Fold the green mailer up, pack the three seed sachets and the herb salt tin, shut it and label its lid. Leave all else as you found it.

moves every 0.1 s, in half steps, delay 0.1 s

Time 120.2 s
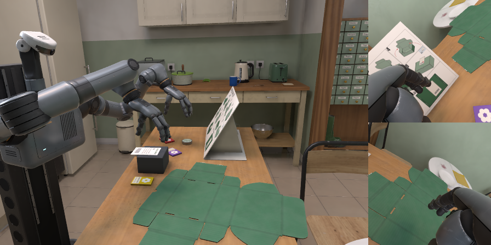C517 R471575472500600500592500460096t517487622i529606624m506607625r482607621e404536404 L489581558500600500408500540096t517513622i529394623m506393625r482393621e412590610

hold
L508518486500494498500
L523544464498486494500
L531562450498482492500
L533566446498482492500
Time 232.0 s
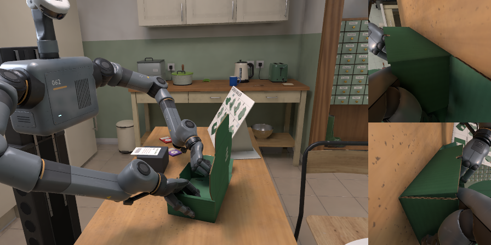C517 R504620421563574476536500593003t514537622i524556624m506557623r487557621e397548370 L526619471577558474539489592002t515469624i524450625m506450624r487451619e466552579

L499482503t502511499i502477498m500484500r499487501
L496448506t502518499i502480498m500486500r498482501
L492418514497502497500t501518500i502481499m500481500r498481502
L496414527497500508500t500517501i501484501m500482501r498480501
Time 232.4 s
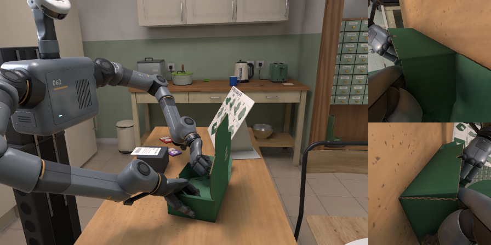C517 R505620421563573476536500593003t514537622i524556624m506557623r486557621e397548370 L525614473578556473540489591029t517478623i526431624m506435624r486438620e465549581

L502430538495502521500t499509501m500484500
R504518494 L509454546495502532500t499502500m500491500r499489500
L514474548495502536500
L517484549495502538500
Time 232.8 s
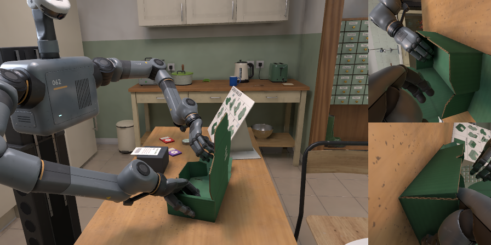C517 R505620421564573476535500594003t514537622i524556624m506557623r487557621e396548370 L524598480570565470542497591061t517493624i527416625m506416625r484418621e465528587

L518490547494502541500
L518492547494502541500
L517492549496502540500
L516492547497502537500
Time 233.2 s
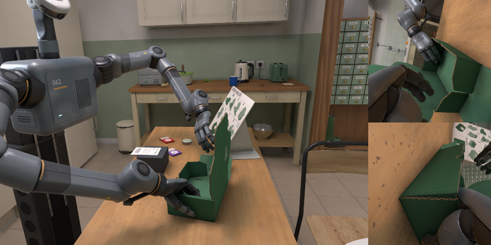C517 R505620421564573476535500594003t514537622i524556624m506557623r486557621e396548370 L526595491548581465542514590060t516491623i527416625m506415624r484415621e466515585

L515494546495502538500
L515498546496502540500
L516504543496502540500
L516528537497504536500
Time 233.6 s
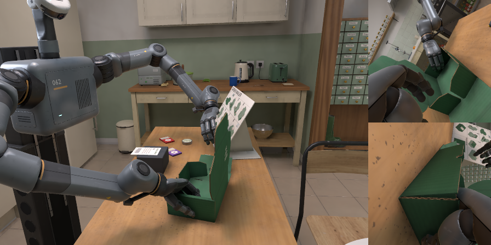C517 R505620421564573476535500594003t514537622i524556624m506557623r486557621e396548370 L528594501523590462537528588060t516491623i527416625m506415624r484415621e467513583

L513554529498504529500
L508574516498502518500
L504586505501500508500
L503582497501500504500
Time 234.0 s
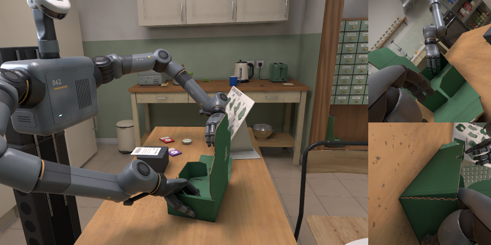C517 R505620421564573476535500594003t514537622i524556624m506557623r486557621e396548370 L529603508503591459532538587060t516491623i527416625m506415624r484415621e473521577

L501570491499500503500e515544473
L497554480498500501500
L492536467496500501500
L488518457496500501500
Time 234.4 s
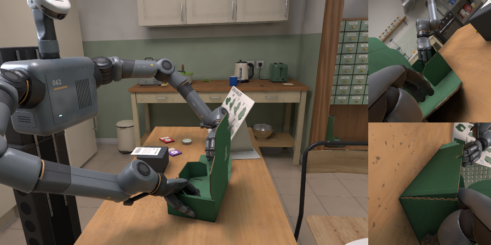C517 R505620421564573476535500594003t514537622i524556624m506557623r486557621e397548370 L529618506500591458532539586060t516491623i527416625m506415624r484415621e476531571

L484508453496500501500t501501501
L483506449493500503500
L483506451491500504500
L485504454489502504500
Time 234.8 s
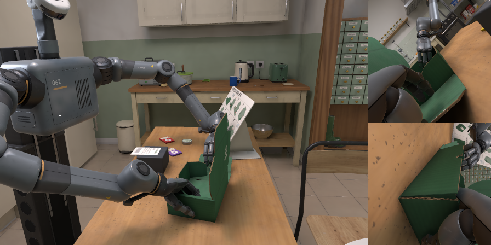C517 R505620421564573476535500594003t514537622i524556624m506557623r486557621e397549370 L526619497500589455531543585061t515492623i527416625m506415624r484415621e477532570

L486498458487502505500t503499500
L489486466483500506500
L493472475479500508500
L495464482478500509500t501497500e497500503
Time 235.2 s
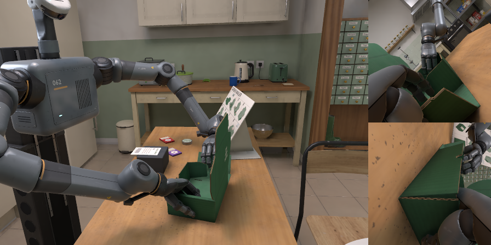C517 R505620421564573476536500593003t514537622i524556624m506557623r486557621e397548370 L523617490497585448530551581062t517494623i527416625m506415624r484415621e477534569

L496456484478500509500t501493501
L494452483479502508500t501491501i500503500m500501500r500504500
L492452479482502509500t501485501i500506500m500503500r501506500
L490458468t501488500i500505500
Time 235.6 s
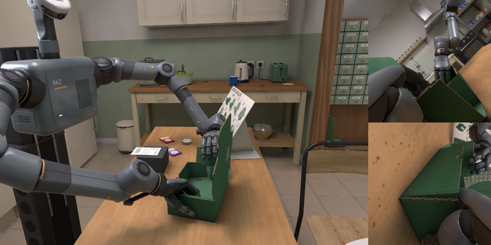C517 R505620421564573476536500593003t514537622i524556624m506557623r486557621e397548370 L522608487493576436527564572065t516497623i527416625m506415624r484416621e476534570

L485466456494500502500t501497500i500497500m500499500r500497500
L483474451
L485482450t501504500
L485490450503500501500
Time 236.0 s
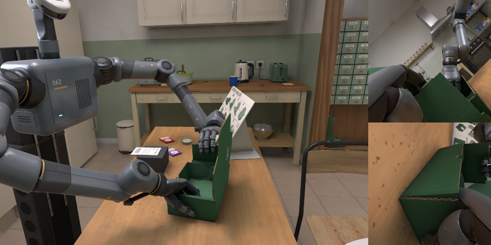C517 R505620421564573476535500594003t514537622i524556624m506557623r486558621e397548370 L519599480491573432526568569057t516490624i527417625m506416624r484417621e476531571

L485494456
L496500484
L509508518e500494500
L516512537500500500500t502500500e498498505
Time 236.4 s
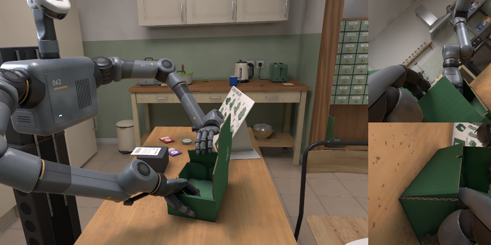C517 R505620421564573476535500594003t514537622i524556624m506557623r486558621e397548370 L516597472491574433526567570061t516492623i527415625m506415624r484415621e477531570

L518512536e498504505
L516516530
L514518527
L512520525
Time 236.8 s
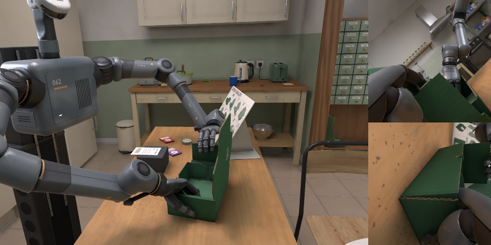C517 R505620421564573476535500593003t514537622i524556624m506557623r486558621e397548370 L519600480491574433526567570061t518492623i527415625m506415624r484415621e476531571

L512522525
L513516529t500499500
L516504537t499499500
L519486550503498497500
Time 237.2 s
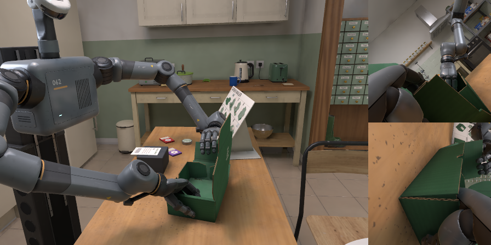C517 R505620421564573476535500593003t514537622i524556624m506557623r486557621e396548370 L521603487491573433526567570061t518492623i527415625m506415624r484415621e476533571

L523470564504496494500
L527468575505494492500
L528476584506494489500e482470532
L532496588508494488500
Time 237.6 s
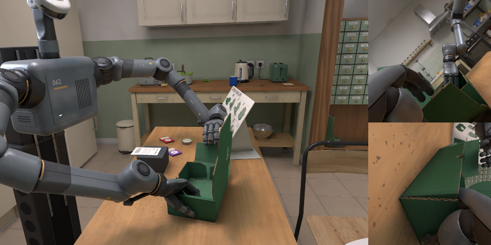C517 R505620421564573476535500594003t514537622i524556624m506557623r486557621e396548370 L526598500496575434527564572060t517492623i527415625m506415624r484415621e473529577

L532510584507494491500
L522514552
L510506515
hold
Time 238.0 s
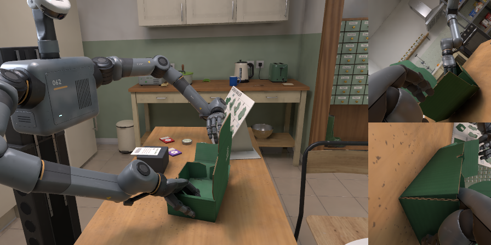C517 R505620421564573476535500594003t514537622i524556624m506557623r486558621e397548370 L532599517504578438528559576060t517492623i527415625m506415624r484415621e470527581

hold
hold
hold
L492530479502498499500
